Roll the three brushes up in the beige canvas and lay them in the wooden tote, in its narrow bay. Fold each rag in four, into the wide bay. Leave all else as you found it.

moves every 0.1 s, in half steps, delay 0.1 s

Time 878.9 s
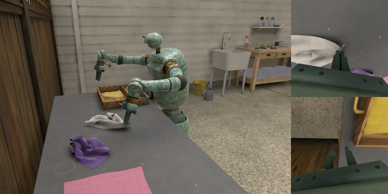C519 R394614687479597485558500418031e434581758 L472630507473596491533500405002e550581547

L494500515 B499508500
L496498516e503492499 B499509500
L496498518 B500509500
L493498519 B500509500
L493498519 B499510500
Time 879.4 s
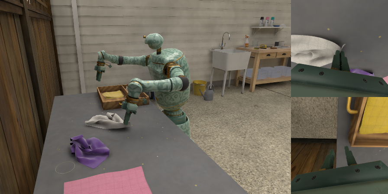C519 R395614683479597485558500418031e436582754 L471630507473596491533500406002e552580542

L495498519 B499511500
L495500519 B499511500
L492500522 B499511500
L492498522 B499511500
L493498523 B500512500
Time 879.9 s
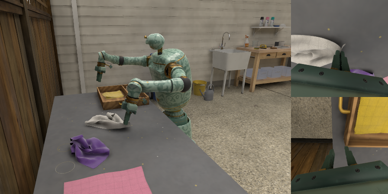C519 R398614678479597485558500418031e438582750 L472630507473596491533500406002e554581538

L493498523 B500512500
L491500524 B499513500
L491498524 B499513501
L493498525 B499513500
L490500526 B499514500
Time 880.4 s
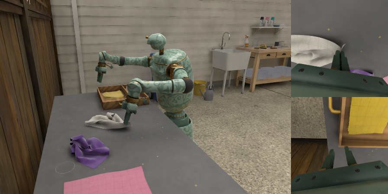C519 R400614672479597485558500418031e440582744 L472630507473596491533500406002e556581532

L489498530 B499514500
L492498527 B499514500
L491498529 B499515500
L489498528 B499515500
L489500528 B499515500
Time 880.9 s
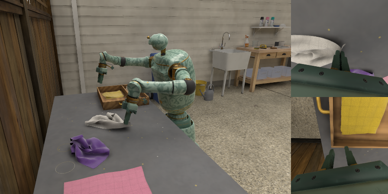C519 R403614664479597485558500418031e443582736 L472630507473596491533500406002e558581524

L489498530 B499516500
L491498531 B499516500
L489498530 B499516501
L488498532 B499516500
L489500530 B499516500
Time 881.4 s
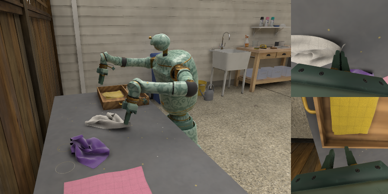C519 R406614657479597485558500418031e446582729 L472630507473596491533500406002e559581518

L490500533 B499517500
L490498533 B499517500
L488498532 B499517500
L487498534 B499517500
L489500534 B499518500
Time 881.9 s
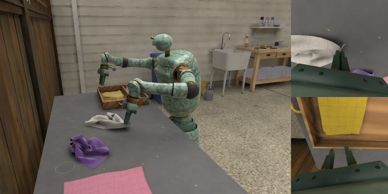C519 R410614648479597485558500418031e450582720 L472630507473596491533500406002e559581508

L490500533 B499518501
L487498534 B499518500
L487498534 B499517500
L487498536 B499518500
L488500532 B499518500
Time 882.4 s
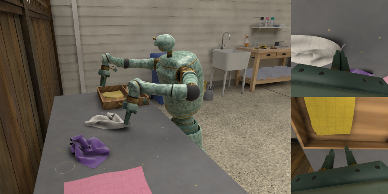C519 R414614640479597485558500419031e454582711 L472630507473596491533500406002e558581500

L489500534 B498519500
L488498536 B498519500
L488498536e479492505 B499518500
L487498536 B499518500
L485498535 B499518500
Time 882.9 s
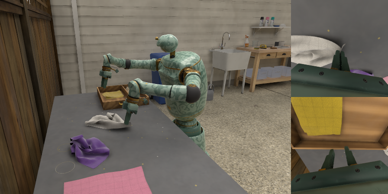C519 R417614631479597485558500419031e457582704 L472630507473596491533500406002e557580494

L489498534 B499519500
L489498534 B499519501
L487500534 B499519501
L487498534 B499518500
L487498536 B499518500
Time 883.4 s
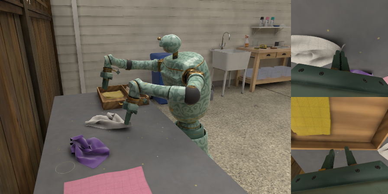C519 R421614622479597485558500419031e461582695 L472630507473596491533500406002e555580486

L487498536 B499519500
L487498534 B499518500
L487498534 B498518500
L488498536 B498518500
L489498534 B499518500
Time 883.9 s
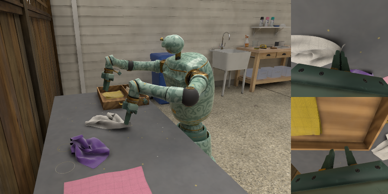C519 R425614613479597485558500419031e464582686 L472630507473596491533500406002e552579480

L487500534 B499519500
L487500534 B499518500
L489498534 B499518500
L489498534 B499518500
L488500532 B499518500
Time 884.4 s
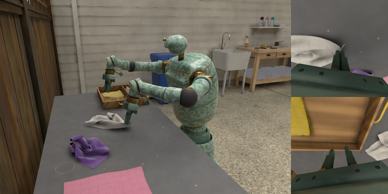C519 R429614605479597485558500419031e468582677 L472630507473596490533500406002e549579474

L489498530 B499517501
L487498534 B499517500
L489498534 B499517500
L488498532 B499517500
L489498530 B499516500
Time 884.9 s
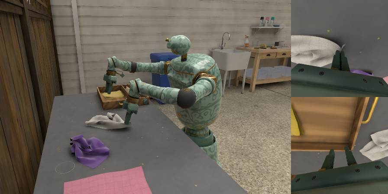C519 R432614596479597485558500419031e472582669 L472630507473596491533500406002e545578470

L491498531 B499516500
L490498533 B499516500
L489498530 B499516500
L489498528 B499516500
L489498528 B499516500
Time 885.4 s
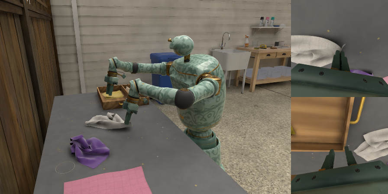C519 R435614588479597485558500419031e475582661 L472630507473596491533500406002e543577466

L489500528 B499515501
L489500528 B499515500
L491498529 B499514500
L491498529 B499514500
L492498527 B499514500
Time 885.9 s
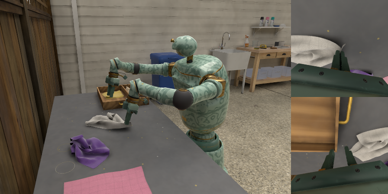C519 R438614581479597485558500419031e478582653 L472630507473596491533500406002e541577464

L492498522 B499514500
L491498524 B499513500
L493500525 B499513500
L493500525 B499513500
L492498521 B499512500
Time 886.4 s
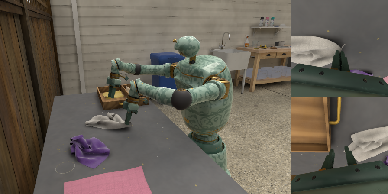C519 R442614574479597485558500419031e481582646 L473630507473596490533500406002e539576461

L492498522 B499512501
L493498523 B499511500
L494498521 B500511500
L493498519 B500511500
L493500519 B499510500
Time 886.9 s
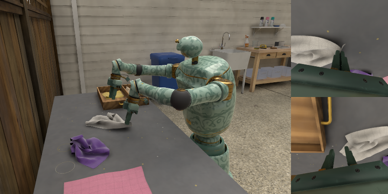C519 R444614569479597485558500419031e483582641 L473630507473596490533500406002e538576461

L495500519 B499510500
L495498519 B499509500
L494498515 B500509500
L494498515 B500508500
L496498518 B499508500
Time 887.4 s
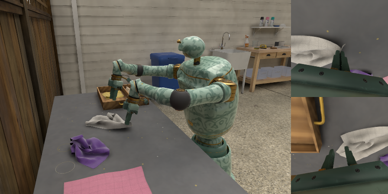C519 R446614564479597485558500419031e486582636 L473630507473596491533500406002e537576460

L496498516 B499508500
L497498514 B500507500
L496498511 B500507500
L496500511 B500506500
L498498510 B499506500
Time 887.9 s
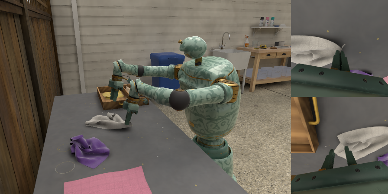C519 R447614561479597485558500419031e487582633 L473630507473596490533500406002e537576459

L498498512 B499505501
L498498510 B500505500
L497498507 B500504500
L498500506 B500504500
L500498506 B500503500
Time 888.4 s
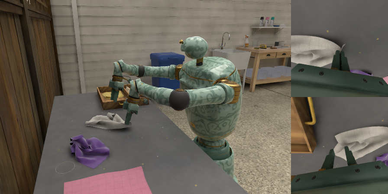C519 R448614558479597485558500419031e488582630 L473630507473596490533500406002e536576459

L500498506 B500503500
L498498506 B500503500
L499498504
B500501500
L501498503
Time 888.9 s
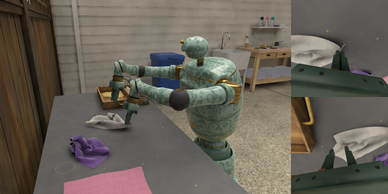C519 R449614557479597485558500419031e488582629 L473630507473596491533500406002e536575459

hold
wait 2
R500504500500498500500
R499514497499496502500
R497528497499492502500
R494538493497490501500
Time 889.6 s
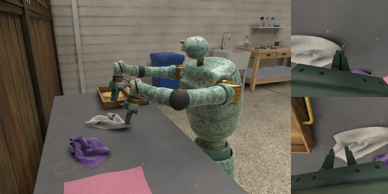C519 R448616557479596484560500420031e489584629 L473630507473596491533500406002e536575459

R492548493497486501500
R492556493497484503500
R492556493499486504500
R494552493499490504500
R498544495499492502500
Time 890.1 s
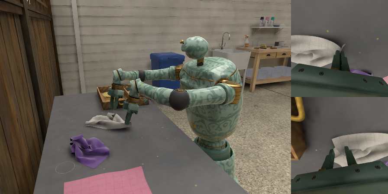C519 R446628555480596481568500427031e489592629 L473630507473596491533500406002e536575459

R501534498
R500522500
R500514500
hold
hold
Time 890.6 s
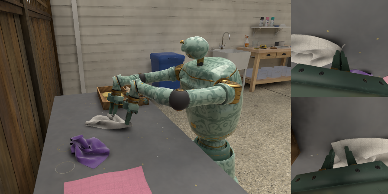C519 R445636554480596480571500429031e490597628 L473630507473596491533500406002e536575459

hold
hold
R502500501
R502502501
R502504501
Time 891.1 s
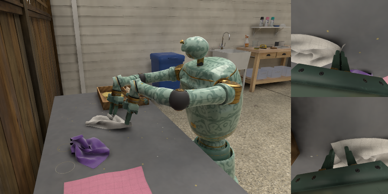C519 R446637554480596480571500429031e490597629 L473630507473596491533500406002e536575459

R500506500
R500506500
R502506501
R502506501
hold
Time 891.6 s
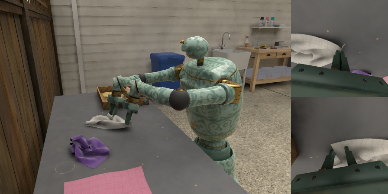C519 R446638554479596479571500429032e491597629 L473630507473596491533500406002e536575459

R502506501500500500500
R502506501500500500494
hold
hold
hold
R502506501500500500496
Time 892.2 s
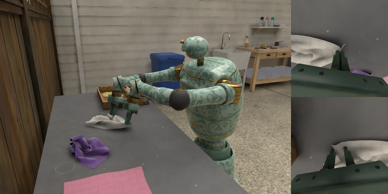C519 R446638554479596479571500429026e491598629 L473630507473596491533500406002e536575459

hold
R500506500501500498494
hold
R502506501500500500496
hold
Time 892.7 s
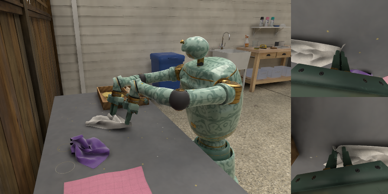C519 R446638554479596479571500429017e491598629 L473630507473596491533500406002e536575459

R502506501500500500495
hold
R501506503501500498497
hold
hold
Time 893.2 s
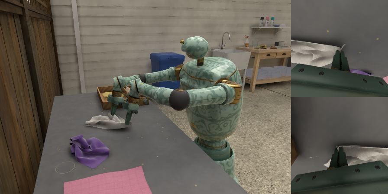C519 R446638554479595479571500429002e491598629 L473630507473596491533500406002e536575459

hold
R500506500502500501497
hold
hold
R502500501502500501504 L500498500
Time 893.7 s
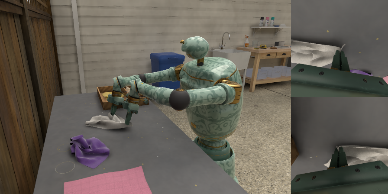C519 R446638554479595479571500429002e491598629 L473630507473596491533500406002e536575459

R502494501 L500496500
R502482501504502501500 L503490499500498500500
R502468501507504503500 L504486500500496500500
R503458499509506504500 L504484500502496501500
R501454498509506505500 L504482500502496501500
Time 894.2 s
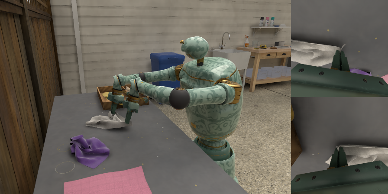C519 R446633554477596483569504428002e490595628 L473628507473596490535500406002e536574459

R503452497509506505500 L507476498501494503500
R505446498507504505500 L511468500501492503500
R508440497505502504500 L516456502501492503500
R508438495502500505500 L520446503502490505500
R509436493500500504500 L523438502502488505500
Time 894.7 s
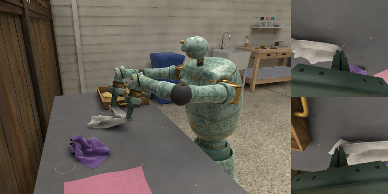C519 R447620553472595490566511426002e488586625 L475619507471595490540503409002e538569458

R511434493500498506500 L525436501502488505500
R511432493 L525434503502488505500
R511434493499498504500 L525434503502486505500
R509434493499498504500 L525434503502486505500
R511436493500498506500 L528436504502486505500
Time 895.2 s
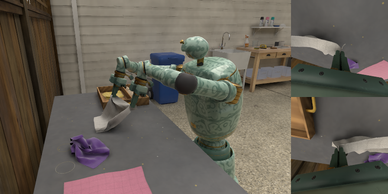C519 R449603552468594488567514427002e487576623 L481602508467594489551507414002e542556456

R515440493500496506500 L533442508504486506500
R521444495502492505500 L539446510504486506500
R526452495502490505500 L544452514504484506500
R529456496504488506500 L549456518507482505500
R532458495504488506500 L552460522507480505500e526458504
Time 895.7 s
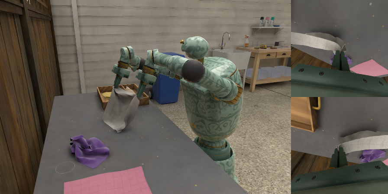C519 R454589550464592487570518431002e488566623 L491588511463592487561514422002e548543456

R532460495505488504500 L554460522507480505500
R532460495505486504500 L554460522507480505500
R532460495504486506500 L554460522509480505500
R532460495504486506500 L555462523508480507500
R534462496505486504500 L554462521506480507500
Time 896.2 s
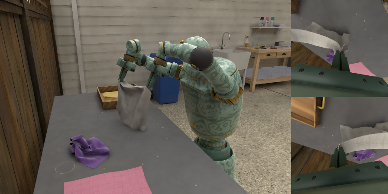C519 R462578549460591486577525441002e490558622 L505578517460591487573523436002e556531459

R534462496505486504500 L554462522507482505500
R531462497504488506500e507476494 L554462522507482505500
R529464496504488506500 L550464521507482505500
R525468497505490504500 L541470516505484504500
R519476496503492503500 L530480511503490503500e520482510
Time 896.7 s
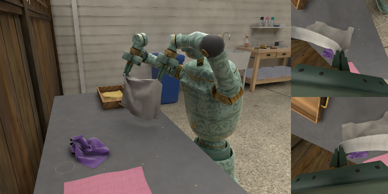C519 R470569548458590485582531452002e492552622 L518568523458589485581530450002e567519463

R511486498 L519486507504494501500
hold
hold
hold
hold
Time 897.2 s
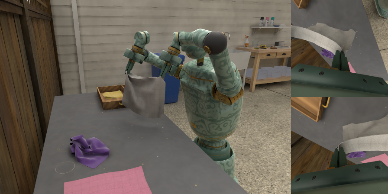C519 R472566548457589485583532454002e493549621 L521566524458589485583532454002e570517465

hold
L502500501
hold
hold
hold
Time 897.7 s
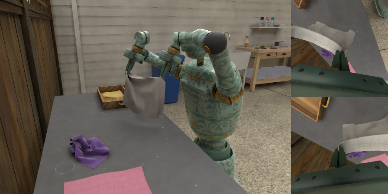C519 R472566548457589485583532454002e493549621 L521566524458589485583532454002e570517465

hold
hold
hold
hold
hold
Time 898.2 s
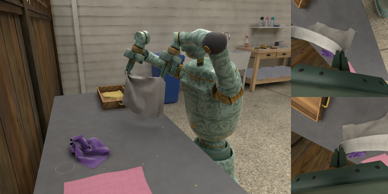C519 R472566548457589485583532454002e493549621 L521566524458589485583532454002e570517465

hold
hold
hold
hold
hold
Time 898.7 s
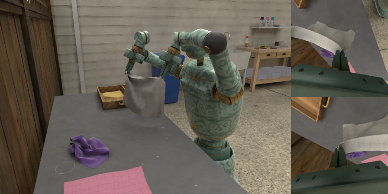C519 R472566548457589485583532454002e493549621 L521566524458589485583532454002e570517465

hold
hold
hold
hold
hold
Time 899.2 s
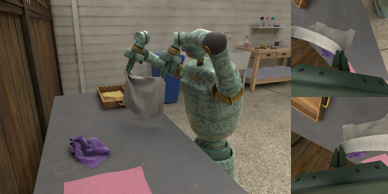C519 R472566548457589485583532454002e493549621 L521566524458589485583532454002e570517465

R502504501 L502502501
R502510501 L504506501
R503520503501498498500 L504514501
R505528504 L503520503
R505538504501500498500 L502526505501498498500
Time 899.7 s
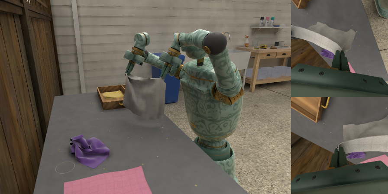C519 R472570548458590485583531454002e493550622 L521568524457589485583532454002e570517465

R505544504501500498500 L504528506e495500507
R504546506 L504528506501500498500e499498508
R504546506501500498500 L504530506e498498506
R503542499501500496500 L500528500501500496500e494504500
R499538491501500496500 L497528492502500494500
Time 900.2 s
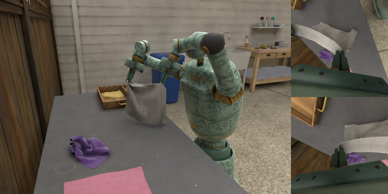C519 R473581549459590486584530454002e491557624 L522576525459590485584531454002e569517466

R494534483502500494500 L492526482502500494500
R488528474502500494500 L488524474501500496500
R486524469502498494500e489524462 L487522467502500494500
R484522464502498494500 L486522465502500494500
R484522464502500494500 L484522464502500494500
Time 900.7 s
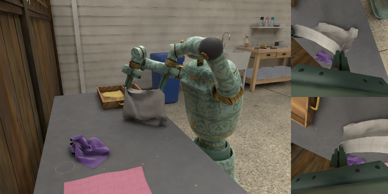C519 R470589543464593488585527455002e488563619 L519583519464592487585527455002e566522461

R483522466501500496500 L483522466502500494500
R483524466501500496500 L483522466502500494500
R485526466502500494500 L485524466500498494500
R485526466502500494500 L485526466500500494500
R485526466500500496500 L484526468502500494500
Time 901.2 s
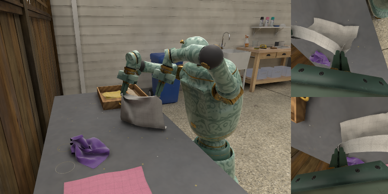C519 R466596534470595490587523456002e487567609 L514589510469594489587523456002e564529453

R485526466500500496500 L485526466502500494500
R484526468502500494500 L485526466502500494500
R484528468502500494500 L485526466502500494500
R485528466501500496500 L484528468502500494500
R485526466501500496500 L484528468502500494500
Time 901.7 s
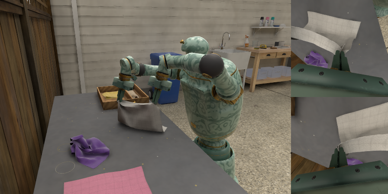C519 R461604525475596492588519456002e487572599 L510597501474596491588519456002e563536446

R486526469501500496500 L486526469501500496500
R486526469500500494500 L487526467501498496500
R485528466500498494500 L485526466500498494500
R485526466501498496500 L482526468500500494500
R484526468501500496500 L484526468502500494500e496534483
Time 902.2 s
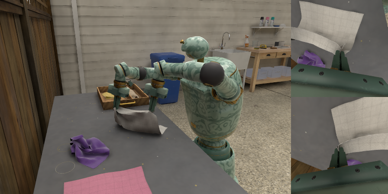C519 R457612515481598493589515457002e490577585 L506605491480598492589515456002e562545440

R487524472501500496500 L487524472501500496500
R488520474501500496500 L490520475501500496500
R492512482 L492514482
R495506490 L495508490501500498500
R500502496
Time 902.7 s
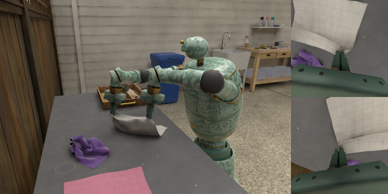C519 R454616510484599495589513457002e493578577 L503610486483598494589513457002e562550437

hold
hold
hold
R503500503 L503500503
R505502504 L506504507
R509506505500498500500 L512508513500498500500
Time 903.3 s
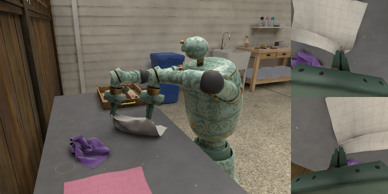C519 R454617509483598494589513457002e494579576 L503610486483598494589513457002e562551437

R514508508501496498500 L519510518
R517510511501496498500 L523512524500496500500
R517510511500496500500 L524516526
R517512511500496500500 L524518526503496499500
R518514513 L525518524503496499500
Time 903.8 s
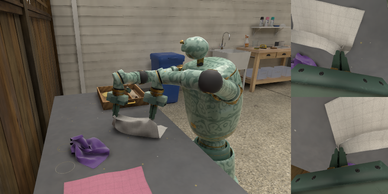C519 R457620512483598494591513459002e492581580 L508614491483598493590513459002e561550438

R518514515501498498500 L522518526
R514512518 L518518526
R513512518500498500500 L516520525
R510514519 L515520523
R510514519 L514518525
